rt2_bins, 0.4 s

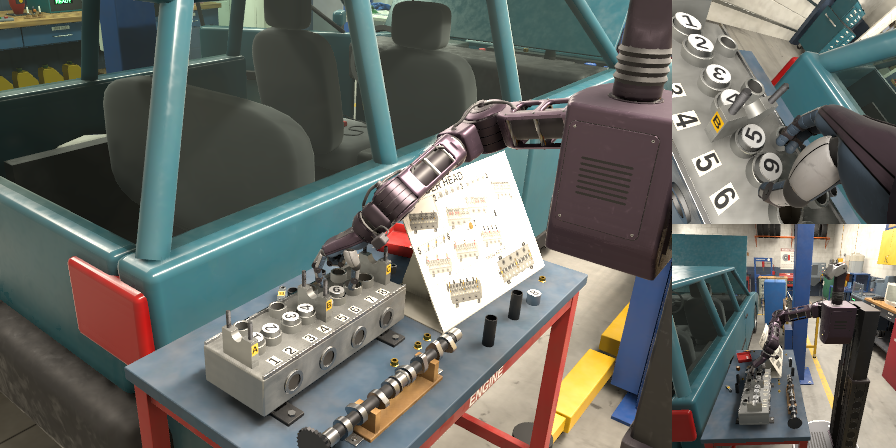R 496 70 941, 0 1 -100, 91 42 1, 42, tips 13 12 104, 20 67 105, 5 67 106, -8 33 56, -18 33 50. Base. Camera -193 918 1559, 58 -70 -41, -77 -64 2

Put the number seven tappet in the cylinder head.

0 104 123 176 129 128 168 122 128 128 128 128 128 128 128 128 128 128 128 128 128 128 128 128 128 128
